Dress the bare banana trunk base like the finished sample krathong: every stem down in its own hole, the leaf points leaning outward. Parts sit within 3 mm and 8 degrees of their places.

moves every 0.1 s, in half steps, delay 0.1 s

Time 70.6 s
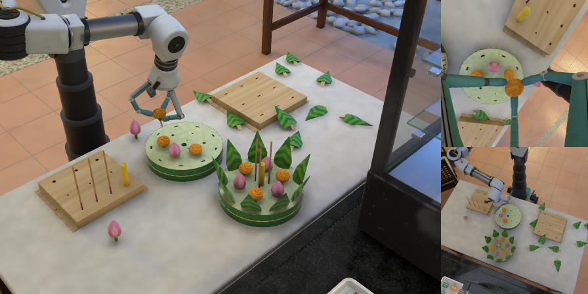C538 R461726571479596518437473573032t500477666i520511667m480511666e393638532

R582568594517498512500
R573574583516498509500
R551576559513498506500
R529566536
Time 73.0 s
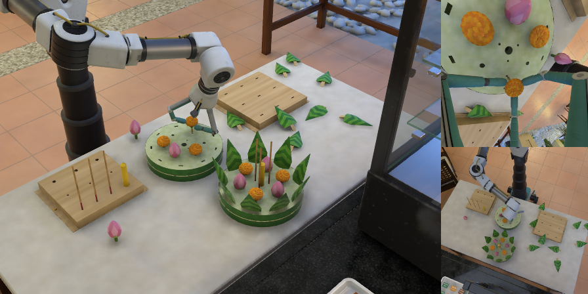C538 R477747591469589532440455567032t500477666i520511667m480511666e413655551

R499510504
R499512504
R499512504
R499512502
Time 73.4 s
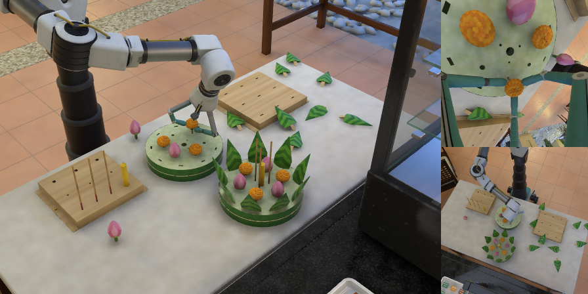C538 R477749591468589532440455567032t500477666i520511667m480511666e413656552

R499512502
R499512504
R501512504
R501510504
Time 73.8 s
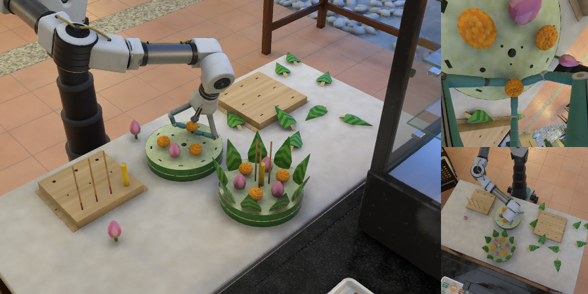C538 R476752591468589532440455567032t500478666i519511666m480511666e413658553

R501508502
Rt500504499i493496496m507497498
hold
R499498502
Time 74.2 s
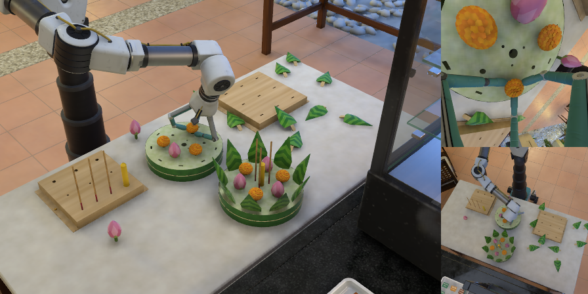C538 R477753591469590532440456567031t500478666i520511666m481511666e413659553

hold
hold
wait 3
Rt500503499i496498498m504498498
Rt500501500i499500500m501500500
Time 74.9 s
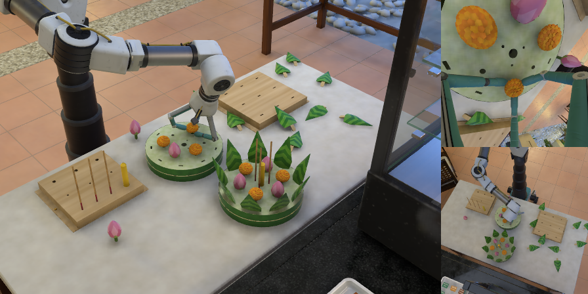C538 R477753591469590532440456567032t500478667i520511666m481511666e413658553

Rt500499500i501500500m499500500
Rt500498500i501501500m499501500
Rt500498500i502501500m498501500
Rt500497500i502501500m498501500
Rt500495500i504502500m496502500
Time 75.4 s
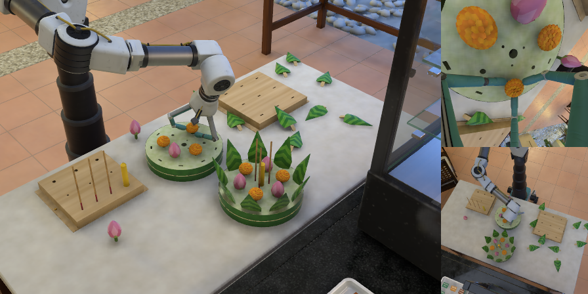C538 R477753591469590531440456567037t500475667i522512666m479512666e413658553

Ri503502501m496502501
Ri502502501
Rt500497501
hold
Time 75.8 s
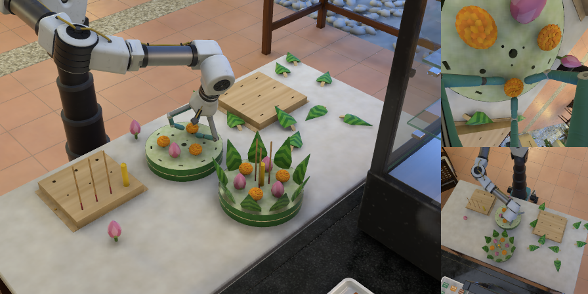C538 R477753591469590531440456567045t500471667i525514667m474514667e413658553

Rt500497501
hold
Rt500497501
Rt500496502
hold
R502490499t500499501m501500500
R511468491t500499501
R504446487501492496500
R473440494504474487500t500501500
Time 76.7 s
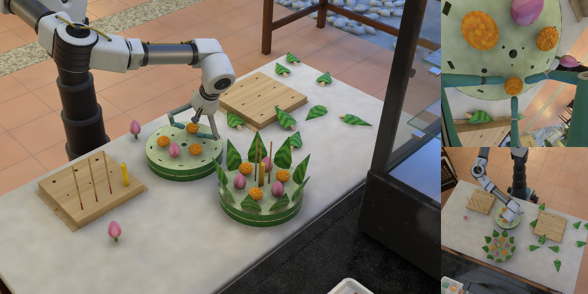C538 R478749589469590531440456566045t500470668i525514667m475514667e413656552

R433450507505456476500
R403468516507442471500e412476417
R394480524506436468500
R391488527505432470500
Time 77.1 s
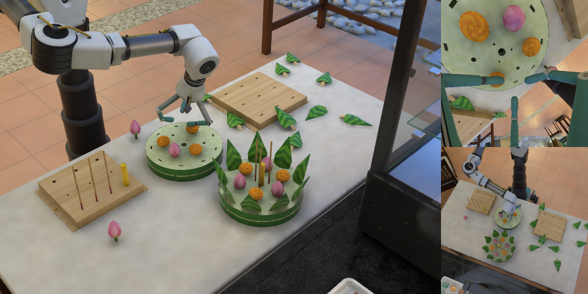C538 R464742590475593525416466543045t500471668i525514667m475514667e400652538

R393490528503432470500
R393492528502430471500
R393496528501432475500
R395504529498436479500
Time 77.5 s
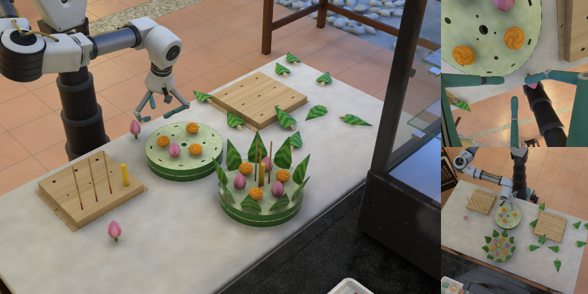C538 R446741594484597518402483504045t500471668i525514667m475514667e385651529

R406518526499446483500
R435538520500464487500e458516487
R467546513500480494500
R489534507
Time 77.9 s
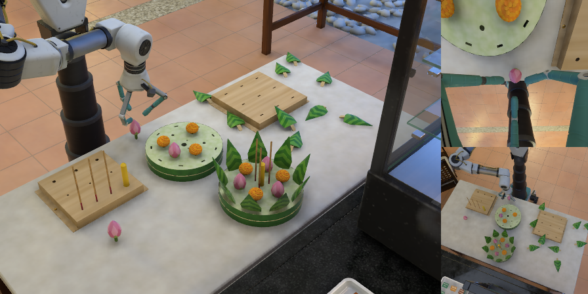C538 R434747596489598513403492478045t500471668i525515667m475514667e377653527

hold
hold
hold
R499512502
R499526502498502501500
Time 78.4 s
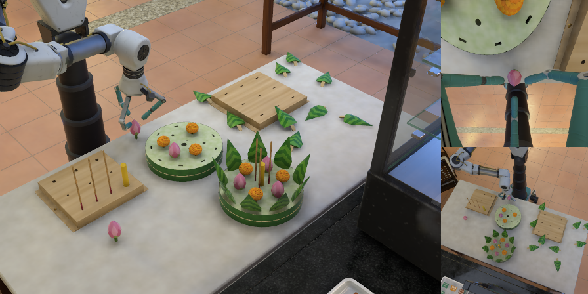C538 R433749597488598513403492477045t500471668i525515667m475514667e377654527

R499540502
R499542502
R499538504
R499532504
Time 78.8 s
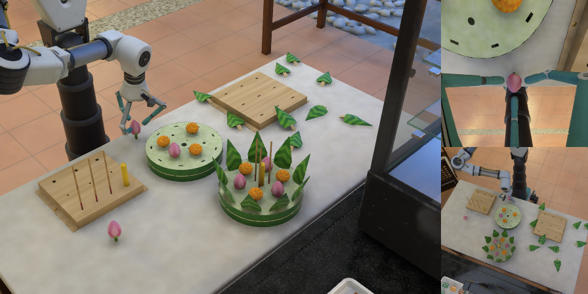C538 R433756597488598512403491478045t500471668i525515667m475514667e378658528

hold
hold
hold
hold
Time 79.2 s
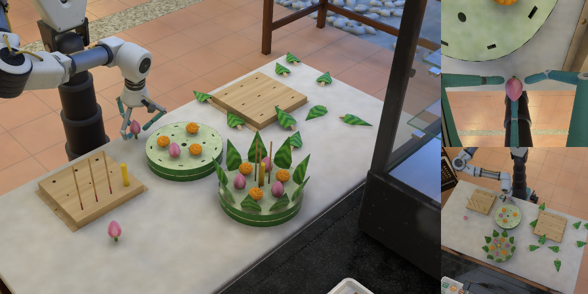C538 R433759597488598512403491478045t500471668i525515667m475514667e378660529

Rt500505500i496498501m504498501
hold
Rt500505500i496498500m504497500
Rt500505500i496497500m505497500
Rt500505500i496497500
